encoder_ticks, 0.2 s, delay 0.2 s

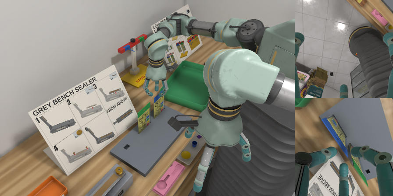R joints 50 74 -47 123 -138 122 130, 366 -392 181, 0 0 -100, 61 79 0, 30, tips 0 -23 147, 20 12 147, -20 11 147. L joints 117 22 -97 78 -108 122 -75, 533 108 413, 0 0 -100, 0 -100 0, 142, tips 0 82 147, 71 -41 147, -71 -41 147. Torso joints 418. Base. Camera 823 330 892, -37 -65 -66, -86 51 -1
2617,2895,1509,3449,475,3434,3528,30,0,-23,147,20,12,147,-20,11,147,3379,2293,948,2935,816,3436,1192,142,0,82,147,71,-41,147,-71,-41,147,418,0,0,2048

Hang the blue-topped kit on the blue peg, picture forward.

2609,2896,1510,3447,476,3423,3530,27,0,-21,146,18,10,146,-18,10,146,3379,2293,948,2935,816,3436,1191,142,0,82,147,71,-41,147,-71,-41,147,418,0,0,2048
